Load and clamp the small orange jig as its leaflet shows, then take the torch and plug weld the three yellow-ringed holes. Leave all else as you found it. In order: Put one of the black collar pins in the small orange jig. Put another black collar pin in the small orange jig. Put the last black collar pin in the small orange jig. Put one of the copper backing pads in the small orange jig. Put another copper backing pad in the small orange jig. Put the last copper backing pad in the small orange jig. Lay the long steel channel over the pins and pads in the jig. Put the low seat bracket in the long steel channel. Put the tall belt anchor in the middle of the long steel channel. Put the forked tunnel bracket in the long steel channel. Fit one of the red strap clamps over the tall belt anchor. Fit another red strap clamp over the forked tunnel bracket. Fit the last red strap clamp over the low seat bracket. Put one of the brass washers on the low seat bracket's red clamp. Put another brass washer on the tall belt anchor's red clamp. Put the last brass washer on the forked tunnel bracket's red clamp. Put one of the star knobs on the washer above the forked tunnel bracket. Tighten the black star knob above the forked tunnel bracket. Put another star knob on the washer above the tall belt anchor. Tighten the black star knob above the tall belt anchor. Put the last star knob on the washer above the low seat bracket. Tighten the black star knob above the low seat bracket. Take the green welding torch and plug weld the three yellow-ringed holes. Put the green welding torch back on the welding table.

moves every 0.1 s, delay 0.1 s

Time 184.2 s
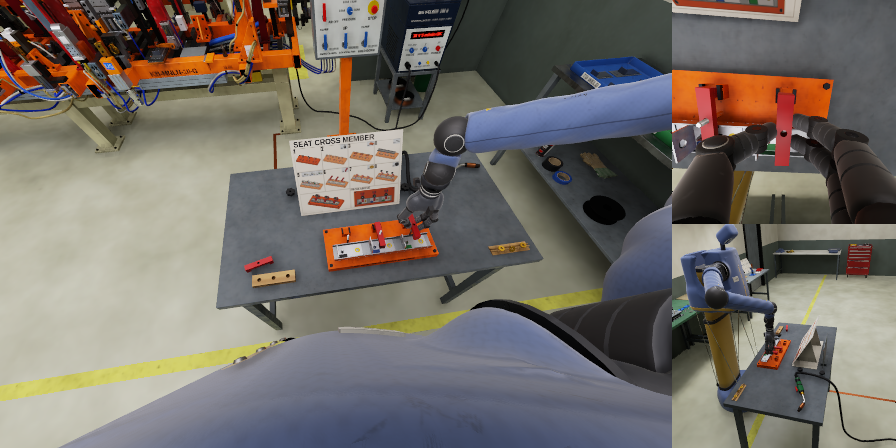C558 R570684365502600500599498515014t500481676i515518678m485518678e660548340 E492558

R499503499
R499502499
R499502499
hold
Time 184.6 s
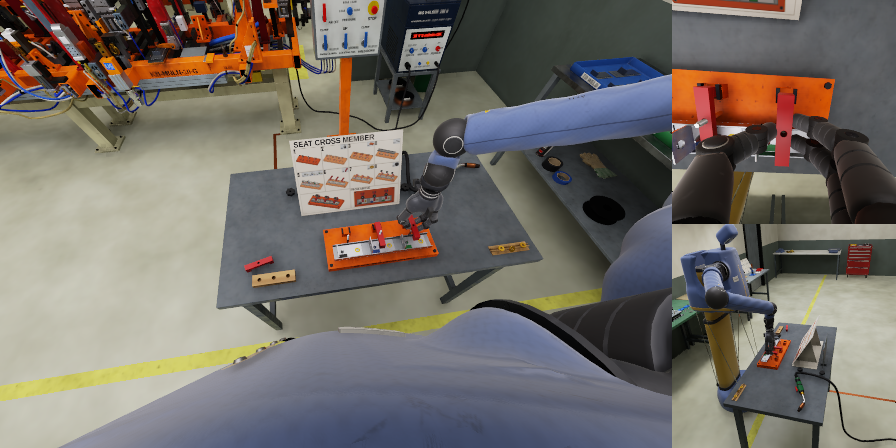C558 R570685365502600500599498515014t500481676i515518678m485518678e660549340 E492558

hold
R499498499
R499494499
R499494501
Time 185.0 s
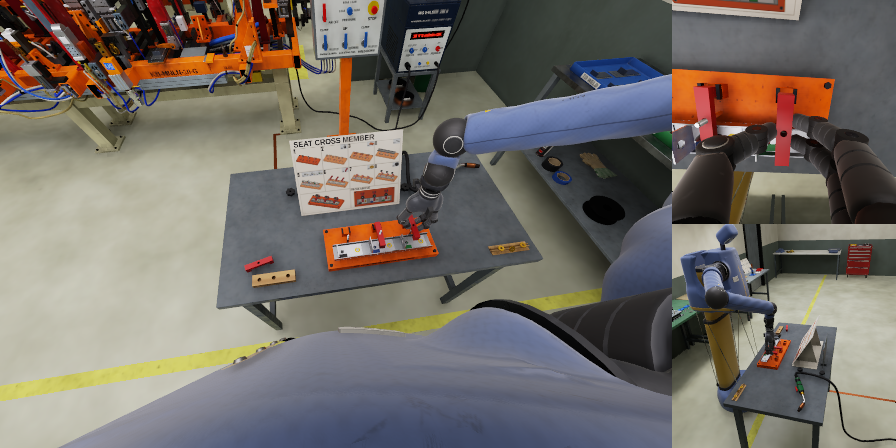C558 R570685365502600500599498515014t500481676i515517678m485518678e660549340 E492558

R499496502
R499500501
R498502499
R499502498t500518493i500484493m500484493
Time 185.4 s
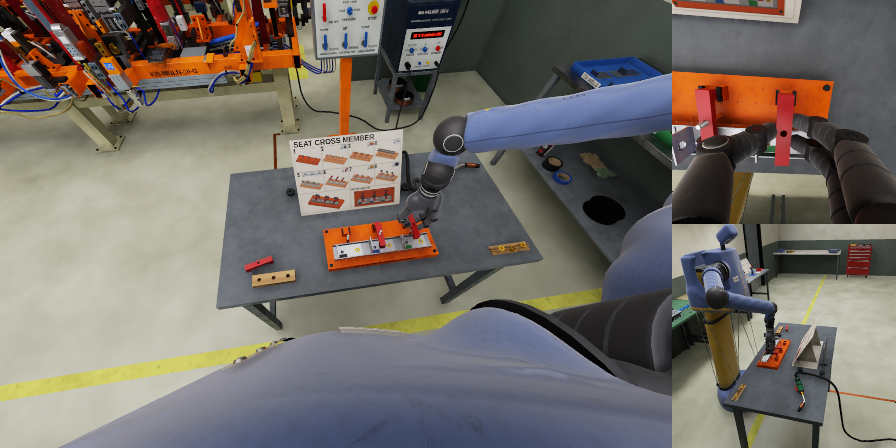C558 R570685366502600500599498515014t500481676i515518678m485518678e660549340 E492558

R499502499
hold
hold
R499497498
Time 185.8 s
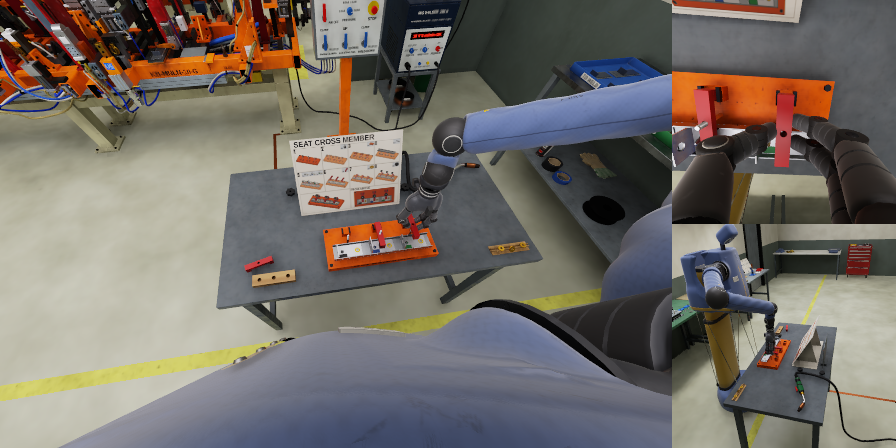C558 R570685366502600500599498515014t500481676i515517678m485517677e660549341 E492558

R499494498
R500494498
R501496498
R500499498
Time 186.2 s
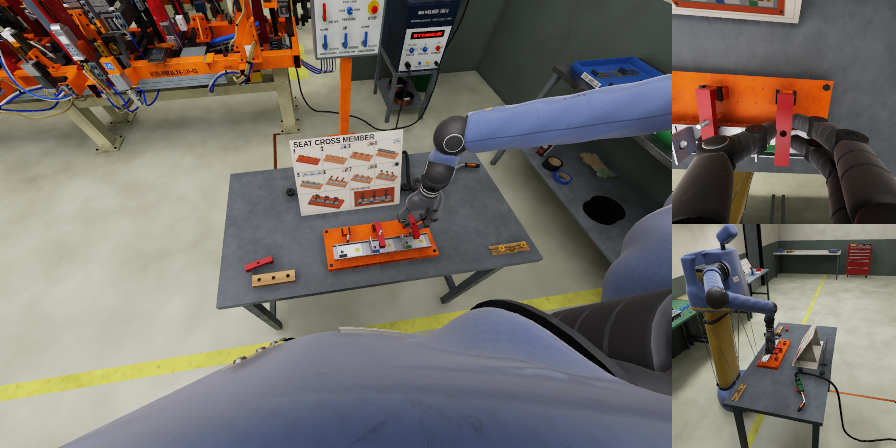C558 R570684366502600500599498515014t500480677i515517678m485517678e660549340 E492558

R499502499
R499503500
R499502499
hold
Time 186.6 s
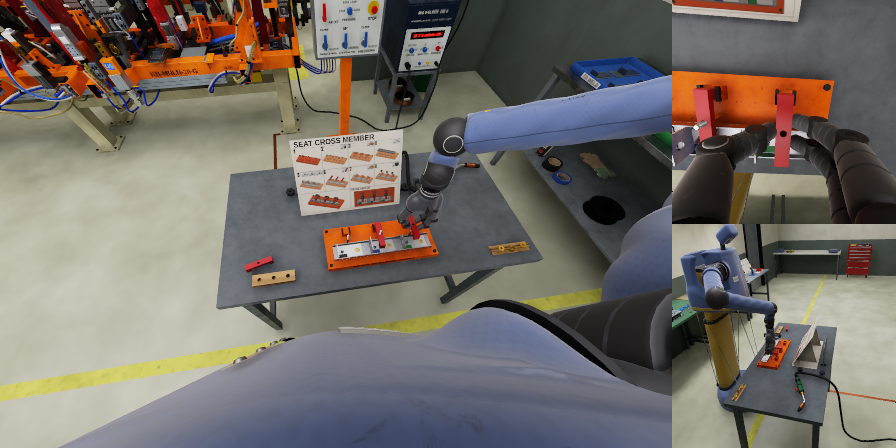C558 R570685366502600500599498515014t500481677i515517678m485517677e660550340 E492558

hold
R499498499
R499494499
R498494499
R497496498
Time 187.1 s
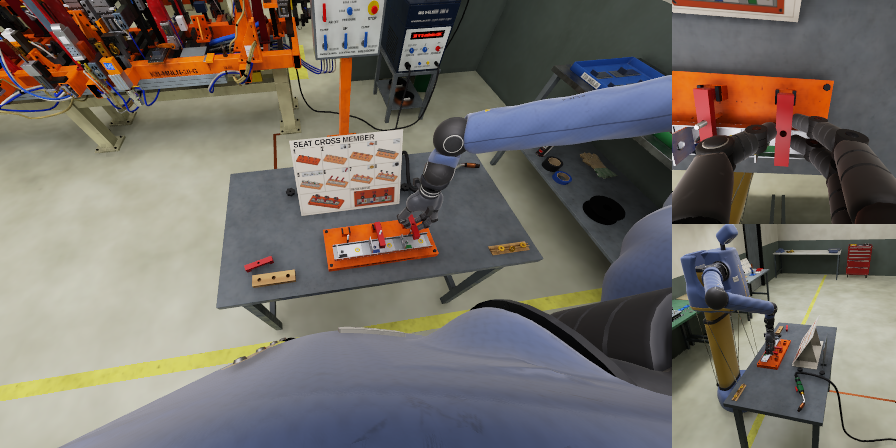C558 R570685366502600500599498515014t500480677i515517678m485517677e660549340 E492558

R497499498
R498502499
R499503499
R499502499
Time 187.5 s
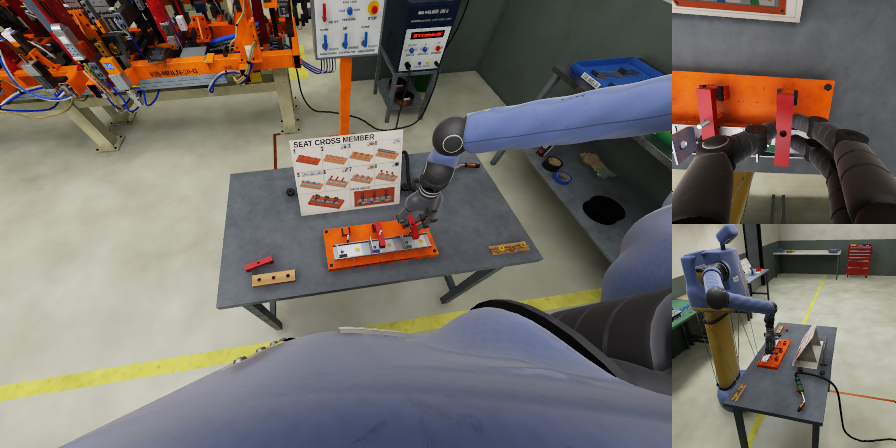C558 R570685366502600500599498515014t500480677i515517678m485517677e660550341 E492558

hold
hold
R499498498
R500494498e503495498
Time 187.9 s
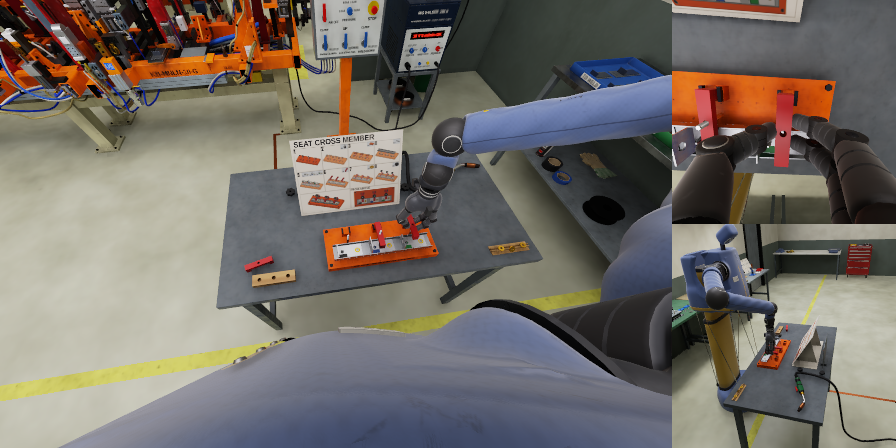C558 R570685366502600500599498515014t500480677i515517677m485517677e660550341 E492558

R501494498
R502495498t500519492i500485494m500485495
R501499497
R500502498
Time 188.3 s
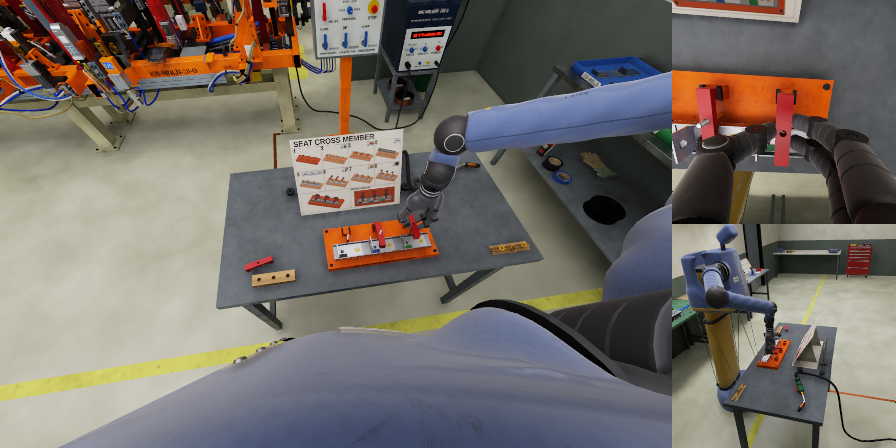C558 R570684365502600500599498515014t500480677i515517678m485517678e660548340 E492558

R499503499
R499502500
hold
R498499499
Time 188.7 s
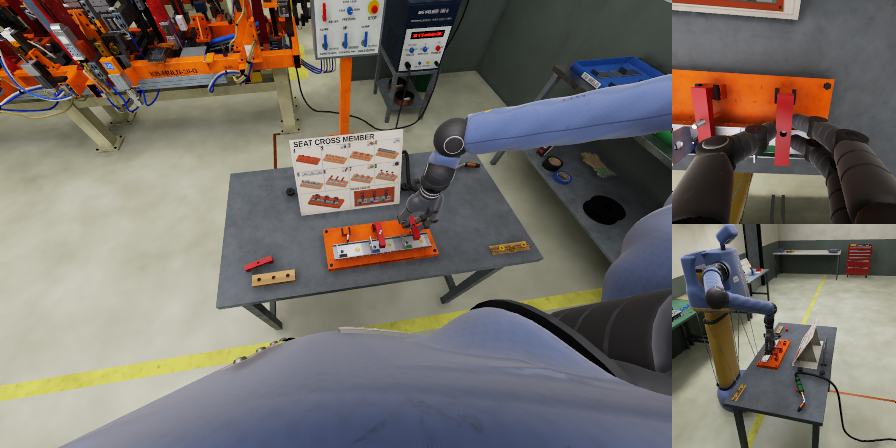C558 R570685365502600500599498515014t500480677i515517678m485517678e660549340 E492558

hold
hold
R499503499
R499509499
R499511499
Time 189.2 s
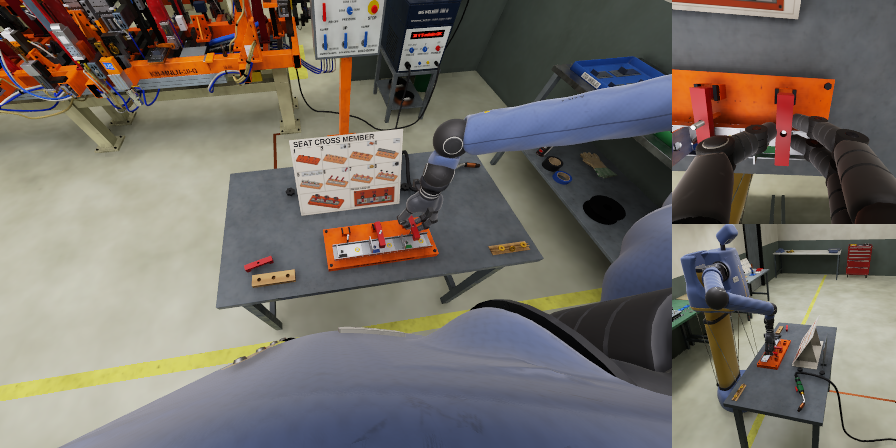C558 R570686365502600500599498515014t500481677i515517678m485517678e660549341 E492558

R498509499
R498507499
R499505499
hold
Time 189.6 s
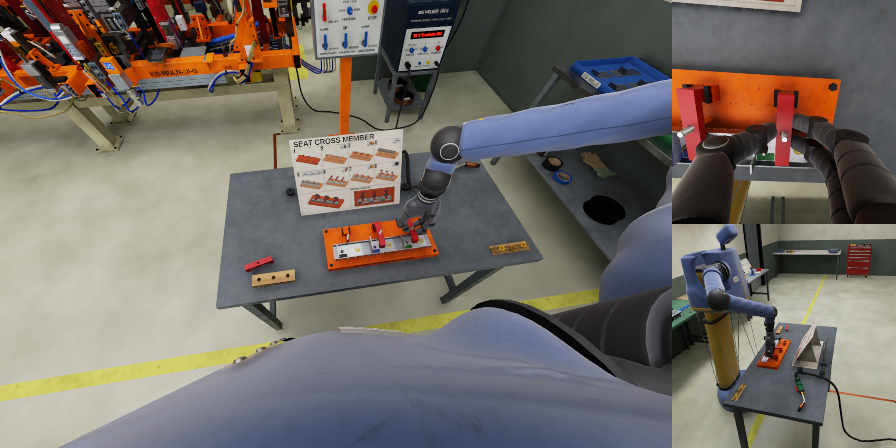C558 R570691365502600500599498515014t500481676i515517678m485518678e659552341 E492558

hold
R499502499t500514495i500488496m500488496
Rt500505499i500496499m500496499
Rt500499500i500501500m500501500
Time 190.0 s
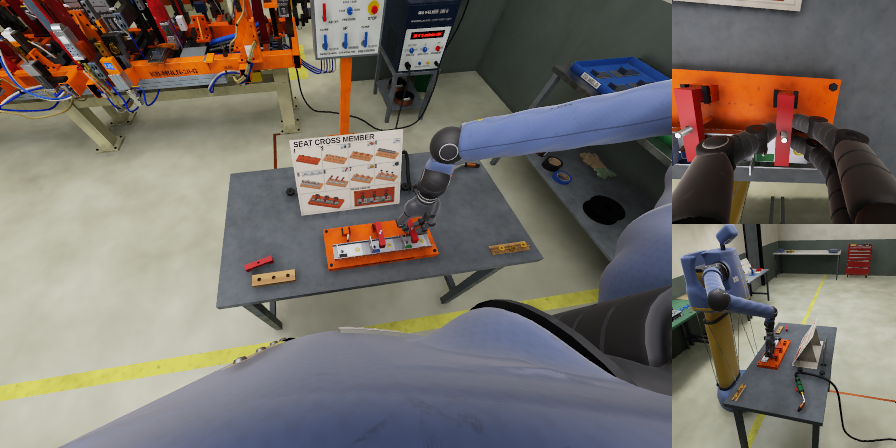C558 R571691366502600500599498515014t500481677i515517678m485517678e659552342 E492558

Rt500498500i500502500m500502501
Rt500497499i500503499m500504500
Rt500496500i500504500m500505501
Rt500495500i500505500m500507501
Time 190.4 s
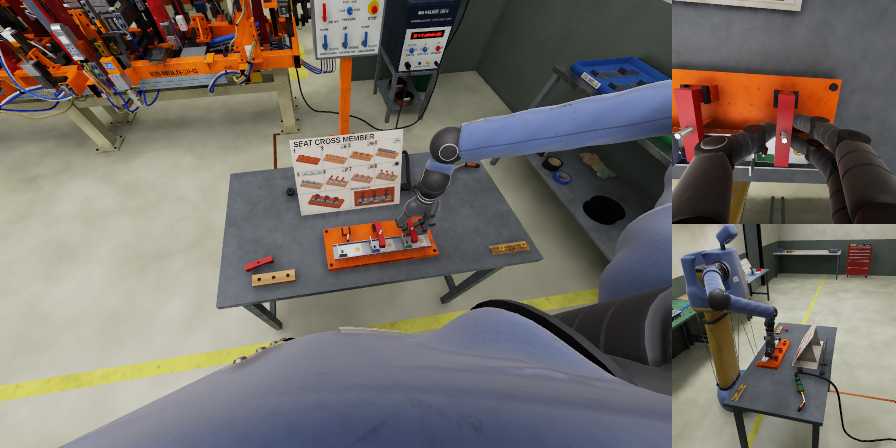C558 R571691366502600500599498515018t500478677i515520678m485518677e659552342 E492558

Rt500497500m500508502
Ri500502500m500509502
Rm500509503
Rm500509503
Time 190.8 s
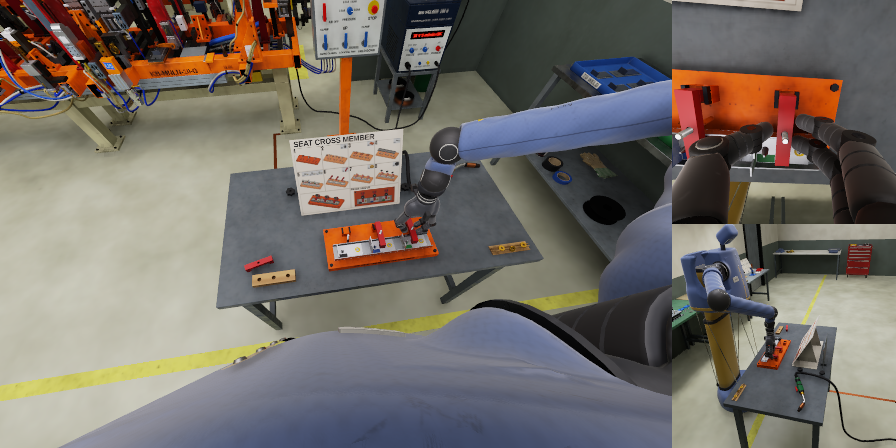C558 R570692366502600500599498515026t500474677i515525678m485521676e659552342 E492558

Rm500509503
Rm500510503
hold
Rm500511504
R500499498t500496500i500504500m500515503
R500490498m500516503
R500478498m500514503
R495464498500501500500m500501500
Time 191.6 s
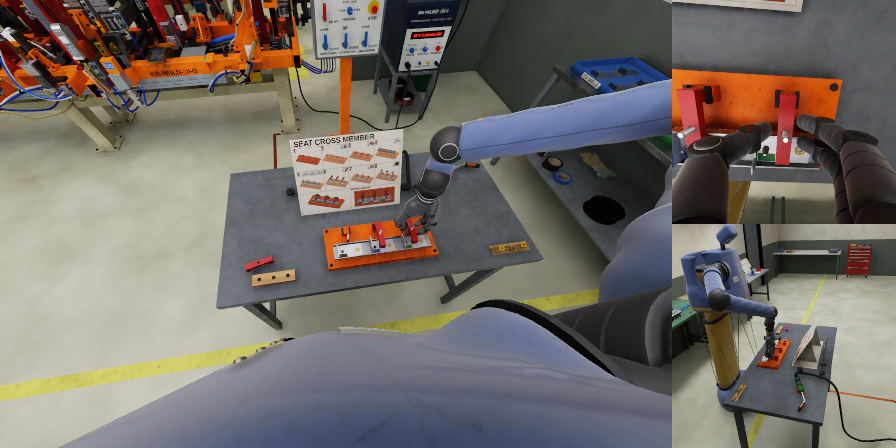C558 R570690365502600500599498515036t500472677i515527678m485533679e659552341 E492558

R487458496500503500500m500493499e499480501
R469468493500508500500m500491498
R451482490500513500500
R440496488499516499500
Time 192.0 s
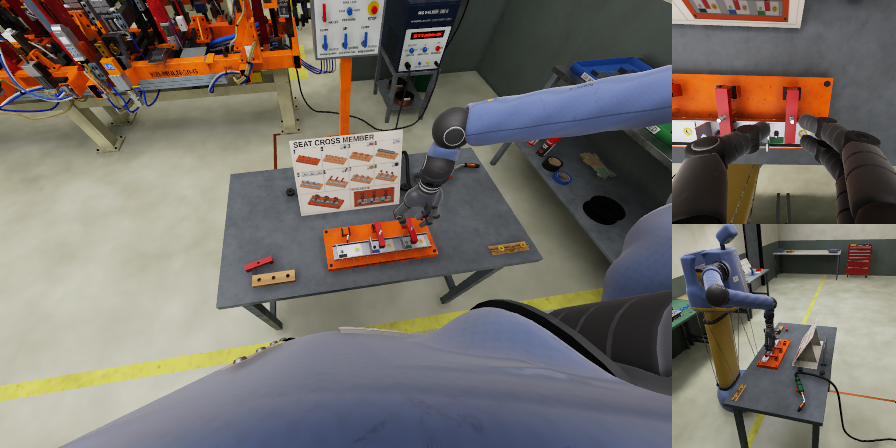C558 R564677364501600500600499509037t500470677i515528678m485532679e657546343 E492558

R437502487500516499500
R436505486500516500500e442505544
R436504485500517501500e442505540
R436503486500517501500e440508535
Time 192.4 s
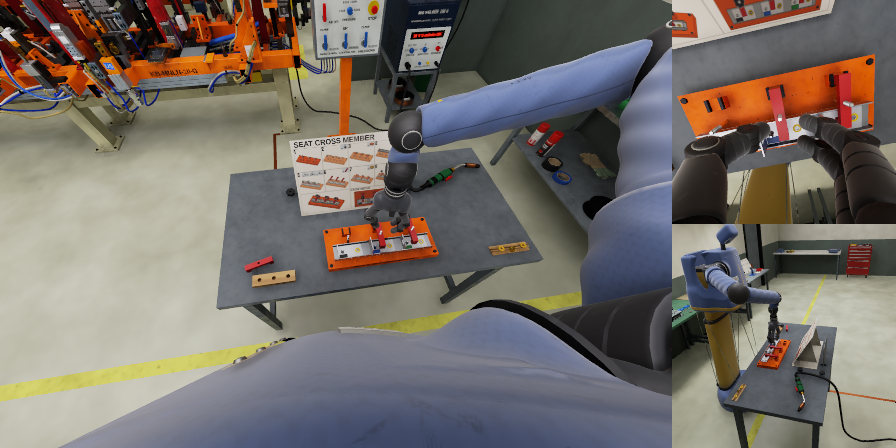C558 R539677359502600500599498486036t500470677i515528678m485529678e635548362 E492558

R436504486500517501500
R436505487500517500500
R437505486501517500500
R436504486501517501500e437512520
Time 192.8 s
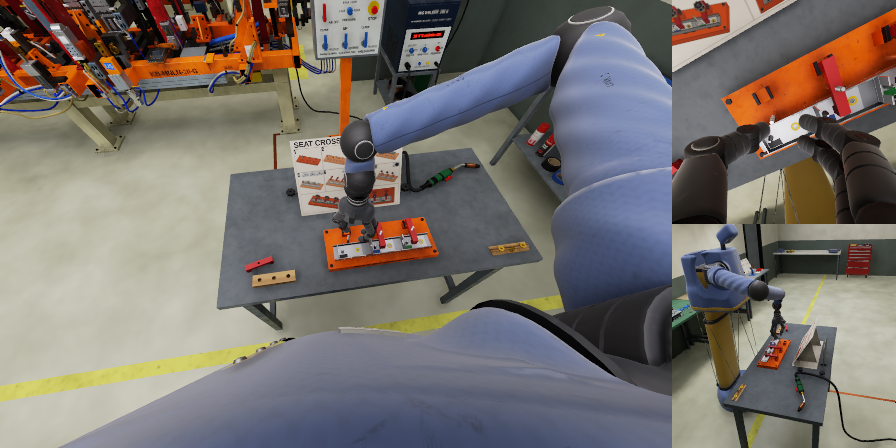C558 R513679354501600499592498461036t500470677i515528678m485529678e607552377 E492558

R437504486501517501500
R437504486500517501500
R436505486500517501500
R436505487501517500500e437514506
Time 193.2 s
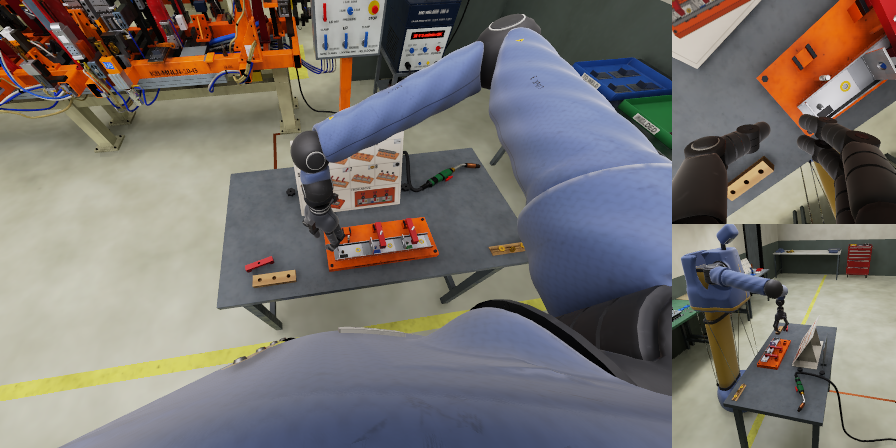C558 R487681348501600500580499440036t500470677i515528678m485529678e579557384 E492558

R436504487501517500500e438512503
R436504486501517501500e439512499
R437505486501516501500e440510496
R438504487501516501500e436494494
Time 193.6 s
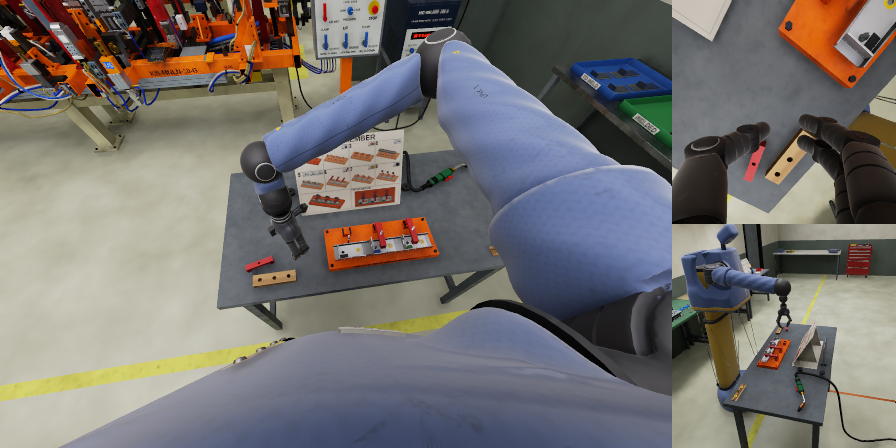C558 R460684343501600500562499422036t500470677i515528678m485529678e551563385 E492558

R441505487500516501500e440492492
R450510489500513501500e449492491
R463516492500510501500e461498491
R478518496501506501500e478504494
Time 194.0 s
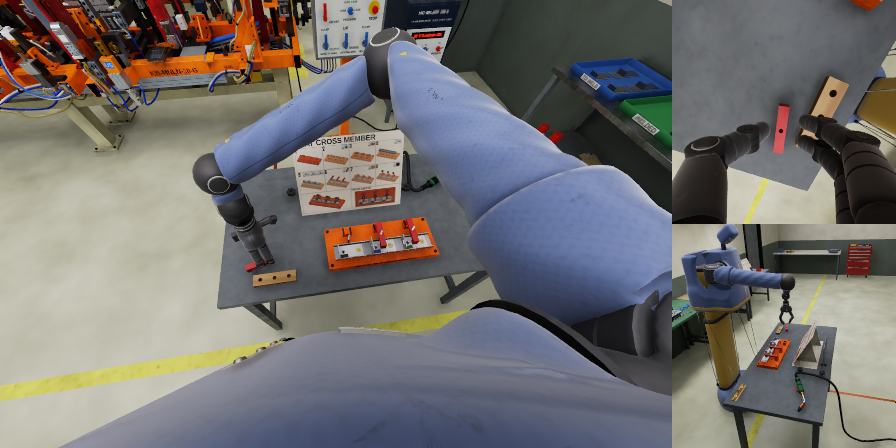C558 R437687338501600500543499410036t500470677i515528678m485529678e525561382 E492558

R492517498
R500510499
hold
hold
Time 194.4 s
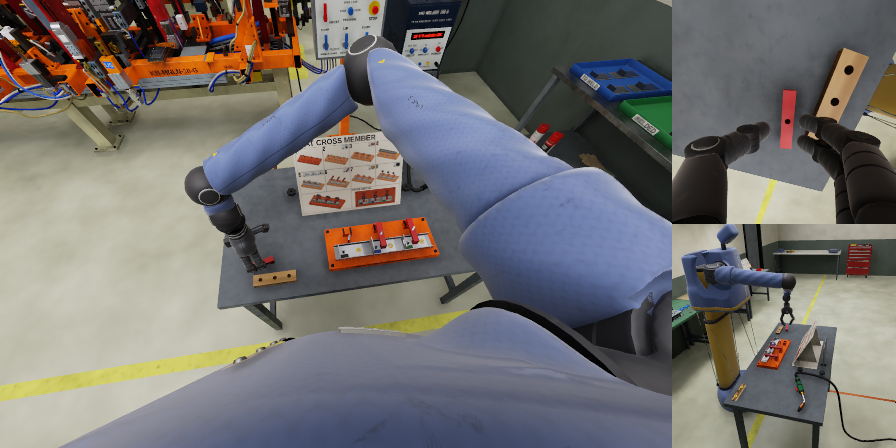C558 R431694337500600500538500408036t500470677i515528678m485529678e518563379 E492558

hold
hold
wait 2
R500500499
hold
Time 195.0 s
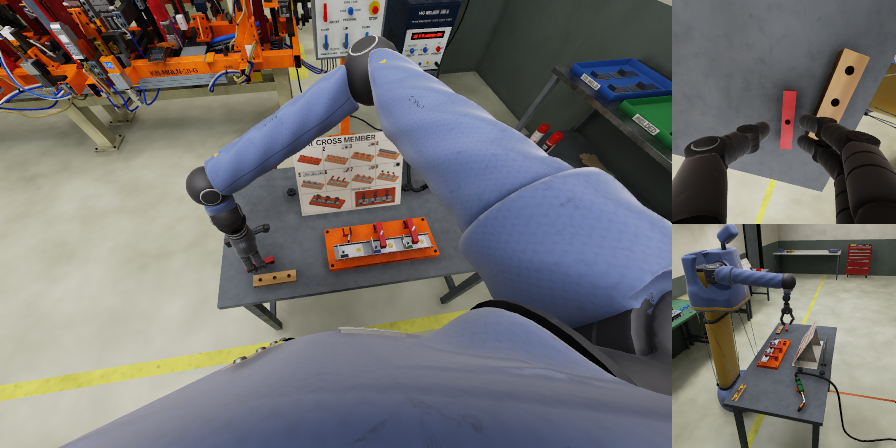C558 R431694337500600500539500408036t500470677i515528678m485529678e519563380 E492558

hold
R500499499
hold
R500500499
R499509499
R499519499500501500500
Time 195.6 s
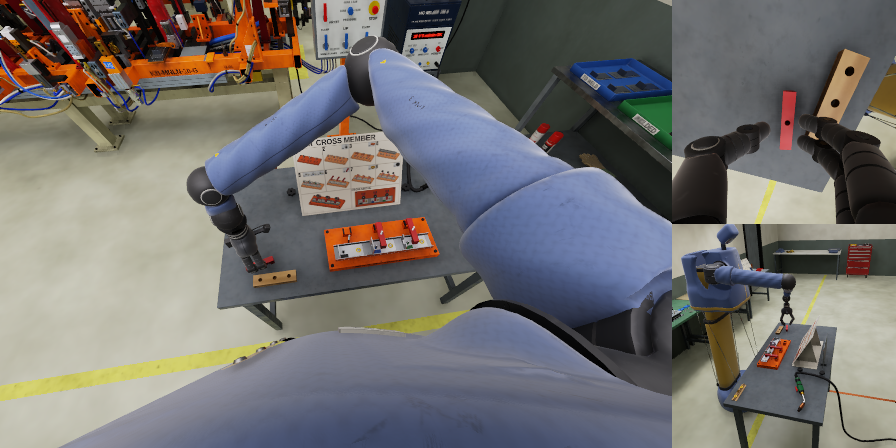C558 R431694337500600500539500408036t500470677i515528678m485529678e519563380 E492558

R499522499
R500518499
R500509499
R499503498
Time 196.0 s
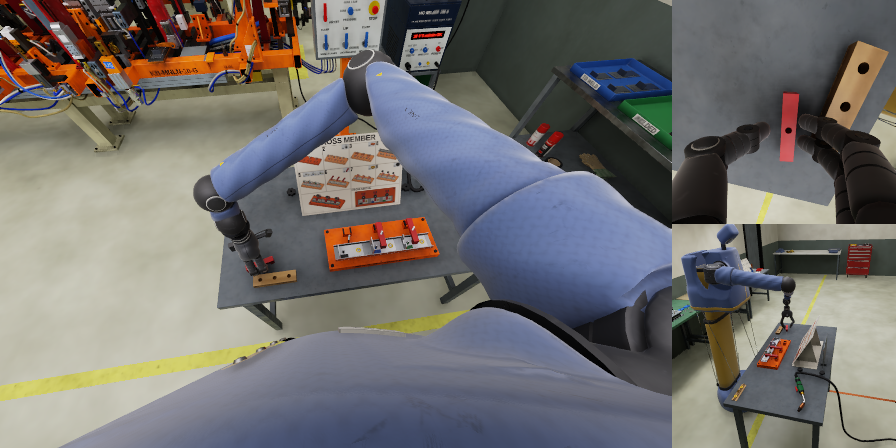C558 R431702337500600500538500407036t500470677i515528678m485529678e518569379 E492558

hold
hold
R500499499t500503500i500497500m500496500
Rt500505500i500495500m500495500
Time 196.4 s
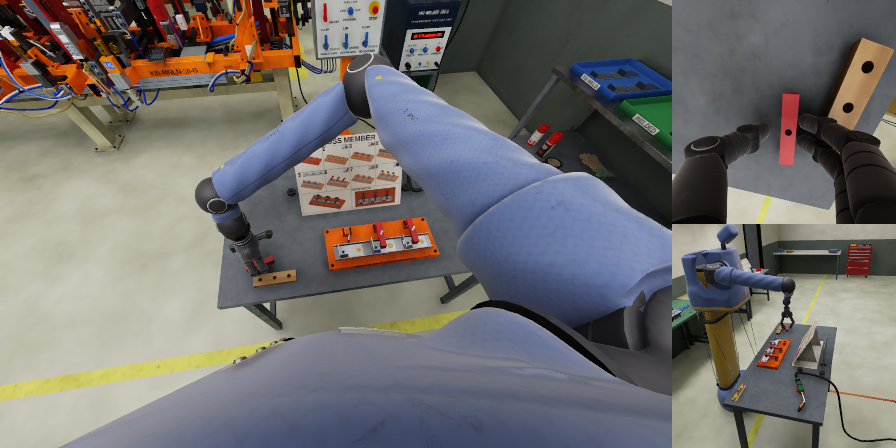C558 R431703337500600500538500407036t500470677i515528678m485529678e518570378 E492558

Rm500495500
Rt500505500i500495500m500495500
Rt500505500i500501500m500499500
Rt500505500i500501500m500501500
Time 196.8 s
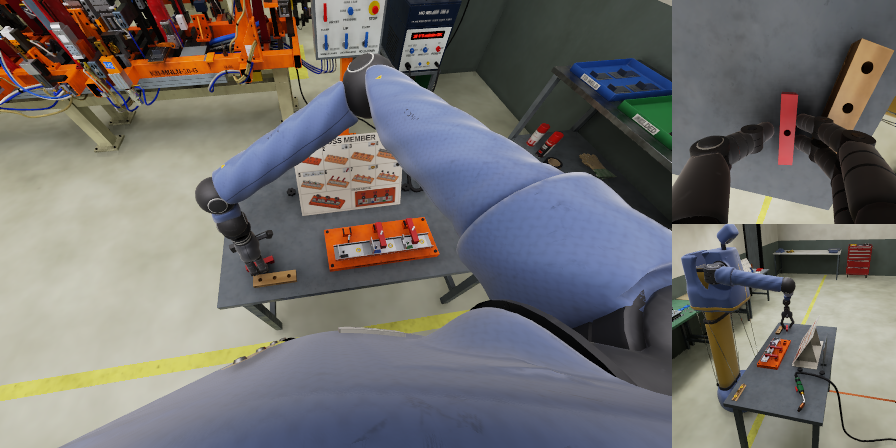C558 R431703337500600500538500407025t500476676i515524678m485524678e518570378 E492558

Rt500505500
Rt500505500
Rt500505500
Rt500505500
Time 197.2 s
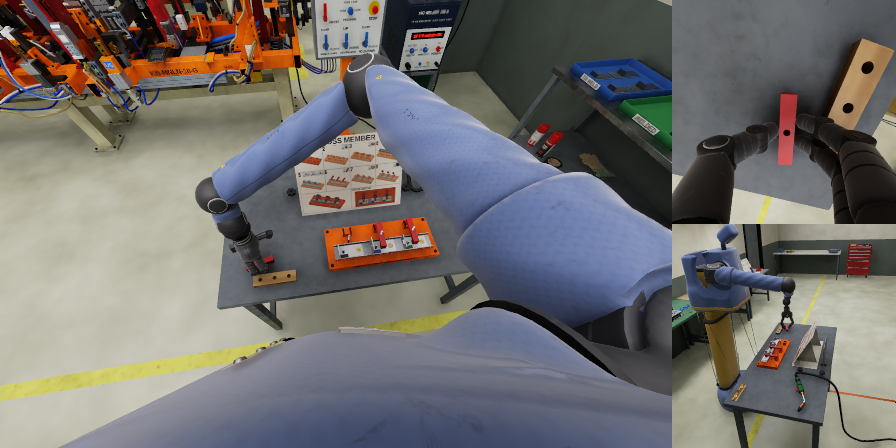C558 R431703337500600500538500407020t500482677i515525678m485525678e518570378 E492558

Rt500501499i500498499m500498499
Rt500506497i500494498m500493498
Rt500512494i500488496m500488496
Rt500518492i500485495m500485495
Rt500517492i500487496
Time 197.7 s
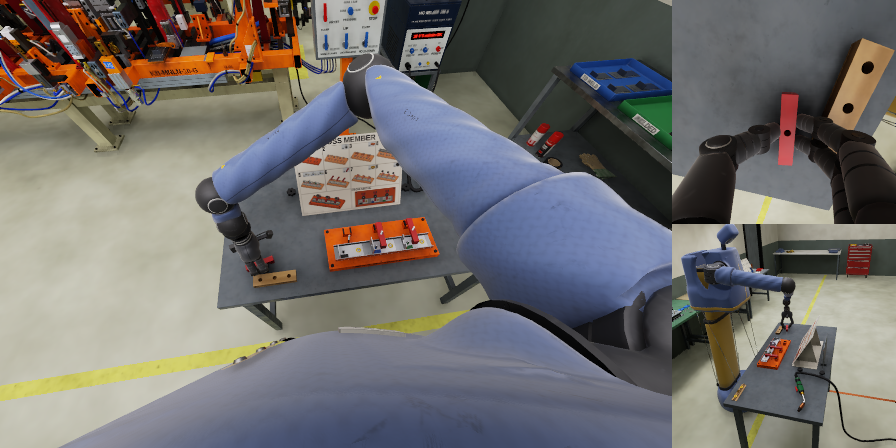C558 R431703337500600500538500407015t500485676i515523677m485523678e518570378 E492558

Ri500487496
hold
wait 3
R499498499
hold
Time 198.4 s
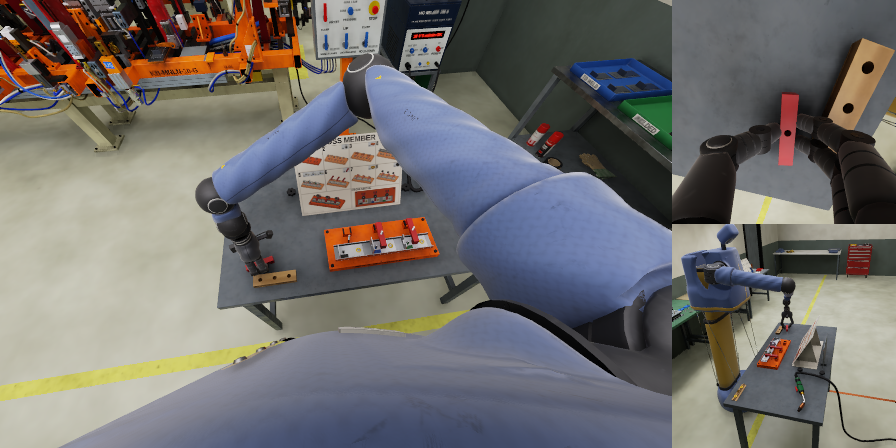C558 R431703337500600500538500407014t500486675i515523677m485523678e518570378 E492558

hold
hold
R501487499
R504477500500498500500
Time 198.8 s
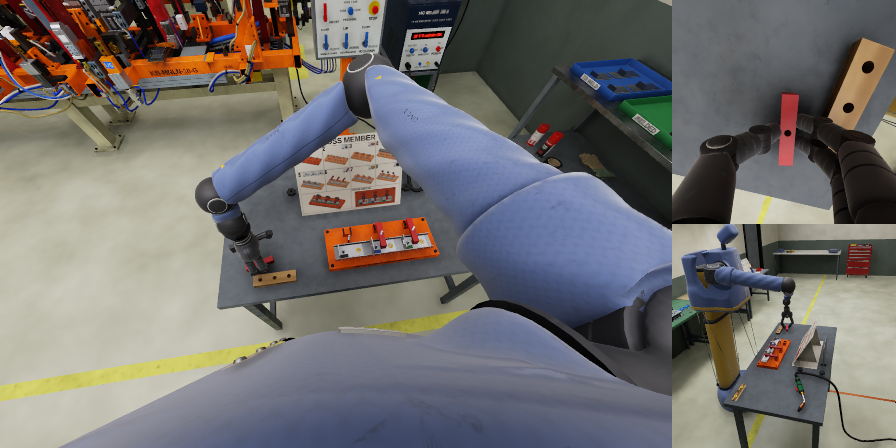C558 R431703337500600500538500407014t500486675i515523677m485523678e518570378 E492558

R518474503500491500500
R534478507500484499500e531475511
R548481510500477499500e541472512
R557484512499473500500e550471511
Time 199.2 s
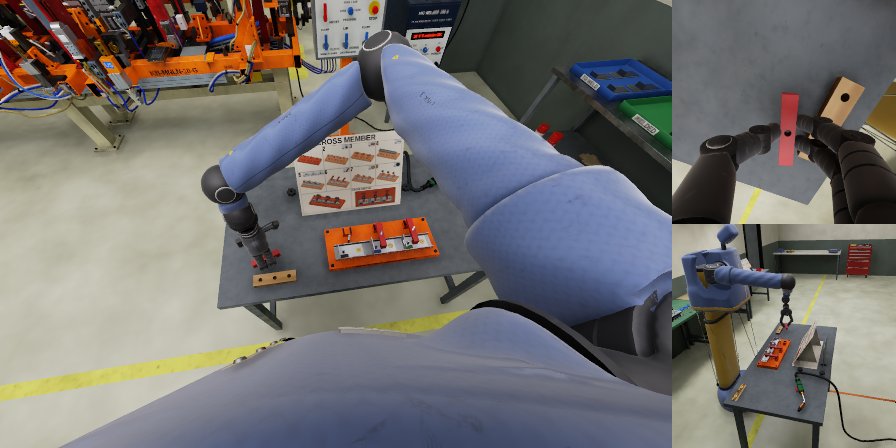C558 R441693340500600501552501415014t500486675i515523677m485523678e526562381 E492558

R561485513499471500500
R562485514499471499500
R561485513500471499500
R560485513500471499500e561473501
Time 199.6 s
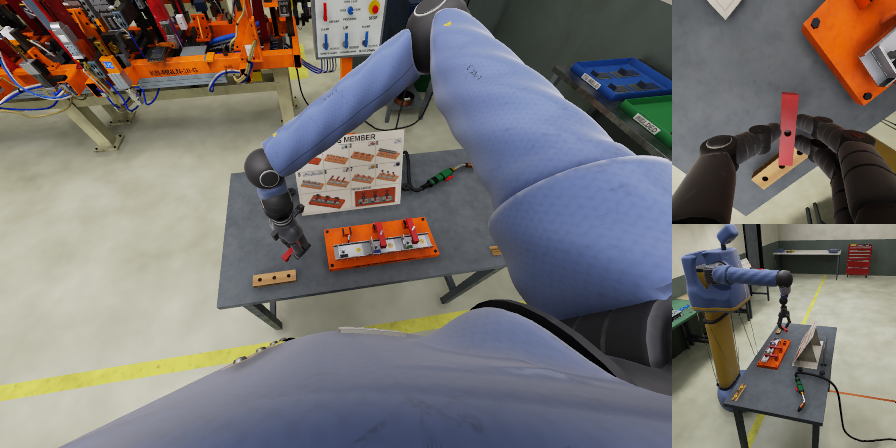C558 R466687345500600500582500443014t500486675i515523677m485523678e547550385 E492558

R559485512499471499500e561474497
R559485513500471499500e562475494
R559486512500472500500e563479490
R556484513500473500500e561476488
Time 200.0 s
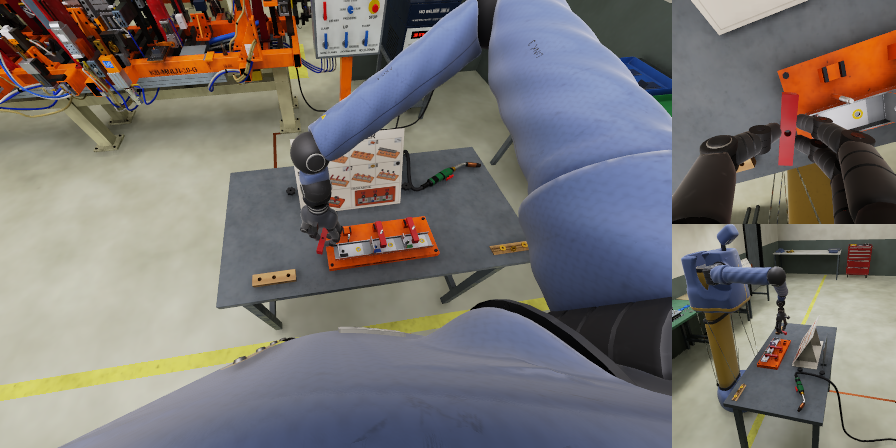C558 R491681351499600501598501483014t500486675i515523677m485523678e572539385 E492558

R547491509499477499500
R536497507499482499500e545504488
R520505504500489499500e534520492
R508510502e519524496
